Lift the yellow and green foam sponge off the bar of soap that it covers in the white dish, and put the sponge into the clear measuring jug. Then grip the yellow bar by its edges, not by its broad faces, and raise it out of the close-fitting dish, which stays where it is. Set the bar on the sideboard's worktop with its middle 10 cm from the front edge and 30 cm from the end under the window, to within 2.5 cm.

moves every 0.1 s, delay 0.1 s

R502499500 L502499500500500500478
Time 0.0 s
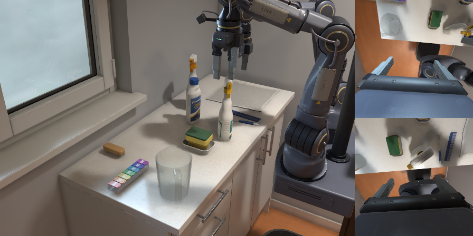C528 R559625580500600500554500584110e634571602 L538600519500600500554500584110e611567505

L501504503502500502500
L499513507504501505500
L498524511507502509500
L498535514510501512500
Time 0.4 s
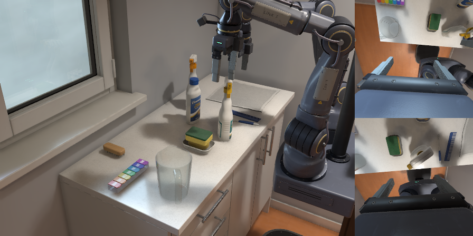C528 R559625580500600500554500584110e634571602 L538604521496600504555499584105e613567505

L498542515512500514500e536505510
L498545515513499515500e535507509
R501500500 L498547514513498516500e532508506
L499549514512497516500e529508501
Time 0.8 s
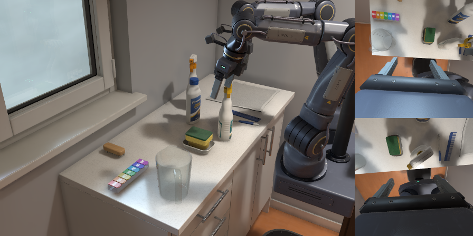C528 R559625580500600500554500584110e634571602 L536622528476595521555495583088e627569509

L499548516511497515500e522507497
L498548518511497515500e514505491
L498546519510497515500
L498544521509497514500
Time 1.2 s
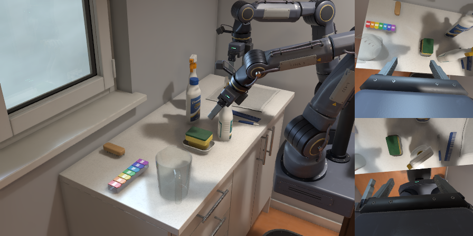C528 R559625580500600500554500584110e634572602 L535643535455582535552493585088e636572507

L497539522507498512500
L497534523506499511500
L497529523505499510500
L497525522504499509500
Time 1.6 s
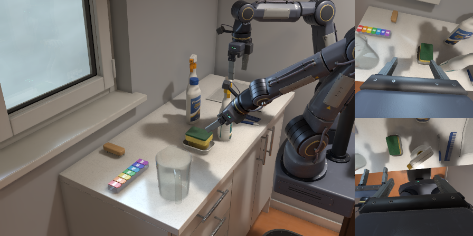C528 R559625580500600500554500584110e634572602 L534659544441569541551493586088e627571495

L495523524503500509500
L495522527502500509500
L494522531503501510500
L493520533503501510500
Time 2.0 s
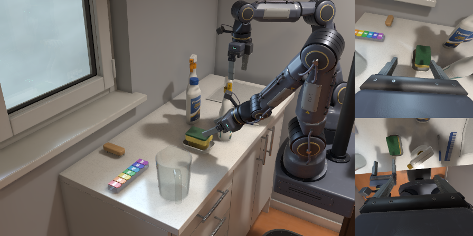C528 R559625580500600500554500584110e634571602 L532670554433560543551496586088e596572486

L494517532502501509500
L495513526501501507500
L498507516501501505500
L500502506
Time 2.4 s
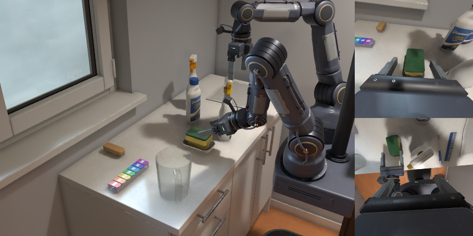C528 R559625580500600500554500584110e634571602 L529677567427551546554499584088e563581497

hold
hold
hold
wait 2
L501498500
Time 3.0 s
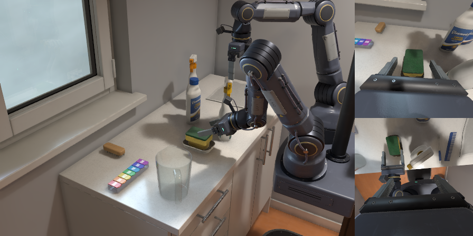C528 R559625580500600500554500584110e634571602 L529677567427550547554500584088e560583499

hold
hold
L501500501
L501506501
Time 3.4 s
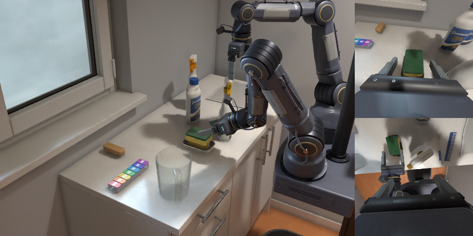C528 R559625580500600500554500584110e634571602 L529677567427550547554500584088e560582499

L500513501
L499520502
L499522502
L499519502499500500500
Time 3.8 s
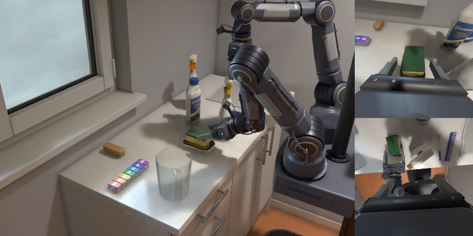C528 R559625580500600500554500584110e634571602 L528684568427550547554500584088e553587502

L499514502
L500508501
hold
hold
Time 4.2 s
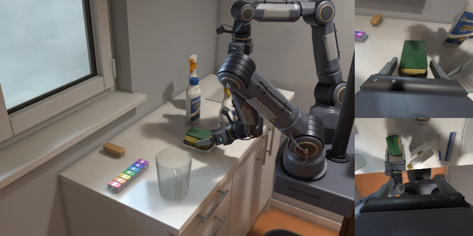C528 R559625580500600500554500584110e634571602 L527689568427550546554500584088e545594506

L501499500500500500461
hold
L501499500
hold
hold
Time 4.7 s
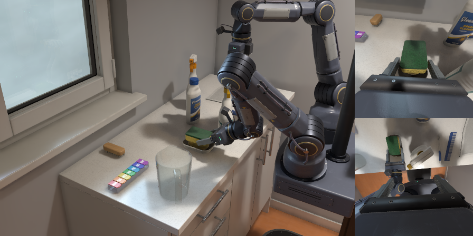C528 R559625580500600500554500584110e634571602 L527689568427550546554500584068e545594506

hold
hold
hold
L501497500
L501489499501501499500
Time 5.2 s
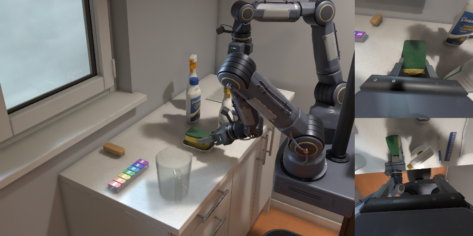C528 R559625580500600500554500584110e634571602 L527689568427550546554500584051e545594506

L500480496502502497500
L498474489502503493500
L497473482500503491500
L495473478498502491500
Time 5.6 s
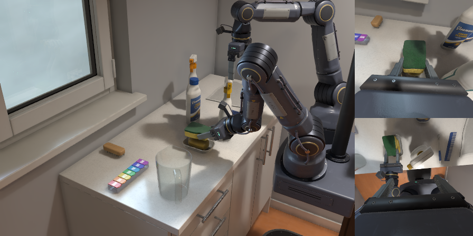C528 R559625580500600500554500584110e634571602 L526681565432554550556495583051e558584497

L494474476497502490500
L493475474496502489500
L493475471495502489500
L494477474495502490500
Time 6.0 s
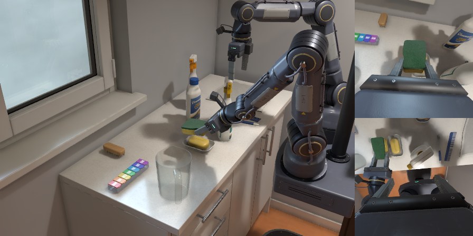C528 R559625580500600500554500584110e634572602 L523670555442566548557490582051e587573487

L494480476494501491500e532494507
L495483478494501492500e522495510
L492480472493501490500e517496510
L490475464491502487500
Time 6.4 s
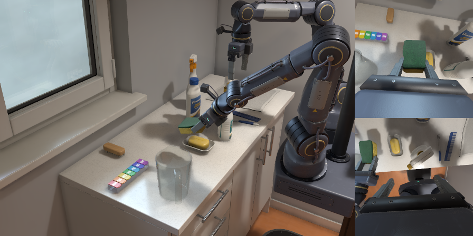C528 R559625580500600500554500584110e634571602 L520661544452577543557490581051e603570489

L488473458489501485500
L486473455488501484500
L486477455487501484500
L486481457487500485500
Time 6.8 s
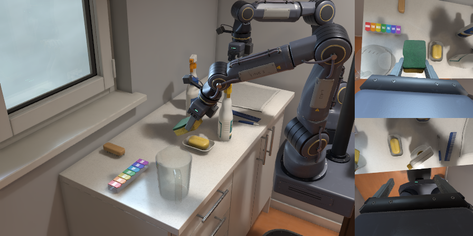C528 R559625580500600500554500584110e634571602 L514650526471591530557491582051e603570490

L486484459486500485500
L485487461486500485500
L485492464486500486500
L486497466486499486500
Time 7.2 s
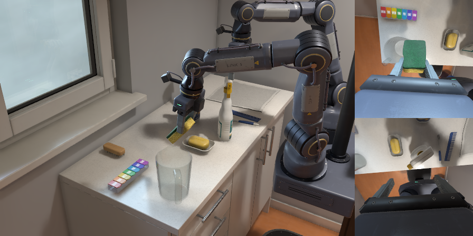C528 R559625580500600500554500584110e634571602 L507644509492599511555495583051e589573486

L489500473488499489500
L492501482491500492500
L496501491495500495500
hold
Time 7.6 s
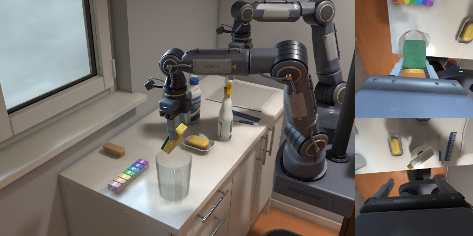C528 R559625580500600500554500584110e634571602 L502644498507600496554500584051e575579483

L501500500
hold
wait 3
L503499501
hold
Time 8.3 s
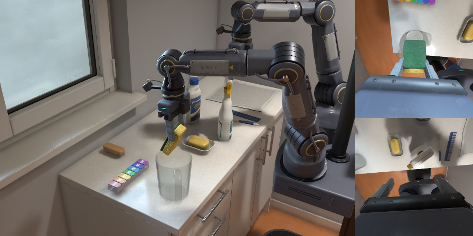C528 R559625580500600500554500584110e634571602 L501644498508600495554500584051e573579483

hold
hold
L501509501499500499500
L501520501498500498500
L501532501497500496500e485510495
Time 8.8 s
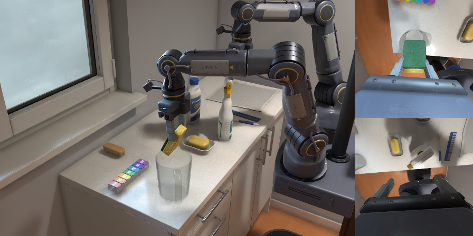C528 R559625580500600500554500584110e634571602 L502645498508600495554500584051e573580483

L500538501497500496500
L501540501498500497500
L501536502499500498500
L501532501
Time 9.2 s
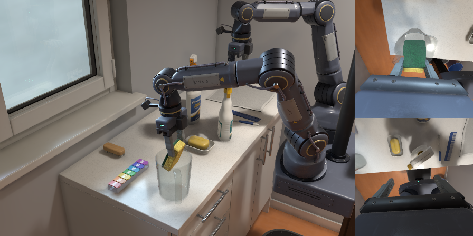C528 R559625580500600500554500584110e634571602 L501661498513599491554500584051e566584481

L501529501
L502528500
L501526500
L501524500
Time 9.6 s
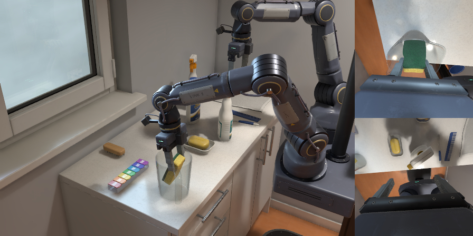C528 R559625580500600500554500584110e635571602 L501674499515598491554500584051e562587481

L501519500500500500515
L502510500
hold
L501499501
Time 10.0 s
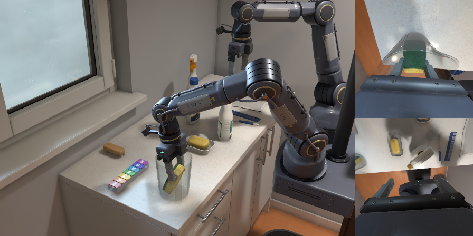C528 R559625580500600500554500584110e635571602 L501683499515598491554500584052e559590480

hold
hold
hold
hold
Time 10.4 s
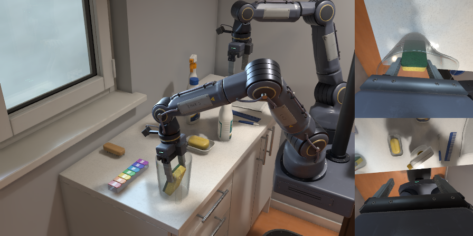C528 R559625580500600500554500584110e635571602 L501683499515598491554500584066e559590480

L501487500500500501500
L500474500
L500461501500500502500
L500453503501500502500
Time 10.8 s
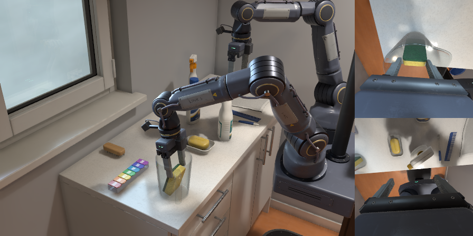C528 R559625580500600500554500584110e634571602 L501676499514599491554500584066e561588481

L501449506e514490502
L503453512501500501494
L508467526501500502500
L514483541501500503500
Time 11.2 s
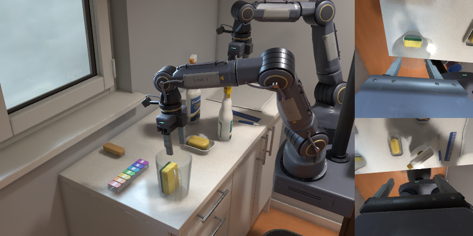C528 R559625580500600500554500584110e634571602 L501656502511599492554500584066e567583482

L517500549502500502500
L517512549502500502500
L517519548502500502500
L517521548502500502500
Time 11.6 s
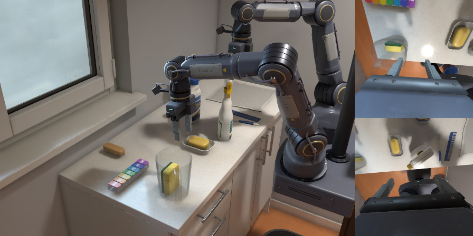C528 R559625580500600500554500584110e634571602 L508657523508600494554501584060e568581485

L517521548502500502500
L516520548502500503500e483507510
L516520546502499503500e481509511
L517521547
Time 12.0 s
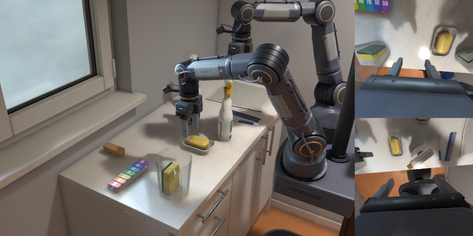C528 R559625580500600500554500584110e634571602 L514667543504600496554501584060e563583490

L517521548502500502500
L516521547502500503500
L515524543
L513527536501500502500
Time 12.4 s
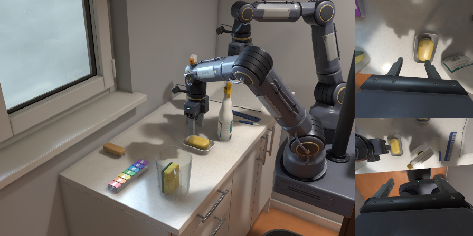C528 R559625580500600500554500584110e634571602 L521676563501600499553501585060e555587498

L508526522
L504521509
L502512502
hold
